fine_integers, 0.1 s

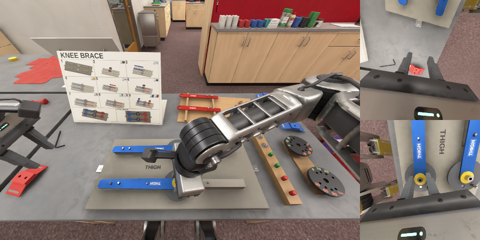R 225 9 55, -3 22 -97, 98 18 1, 30. L 260 350 151, 0 0 -100, -100 -1 0, 40. Base. Head 0 47. Camera 120 0 428, 68 0 -73, 0 -100 0
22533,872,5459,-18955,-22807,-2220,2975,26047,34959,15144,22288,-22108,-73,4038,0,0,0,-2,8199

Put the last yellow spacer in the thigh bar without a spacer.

22515,882,4861,-18964,-22798,-2220,29,26037,34944,15120,22288,-22108,-72,4037,-19,0,-4,-3,8195
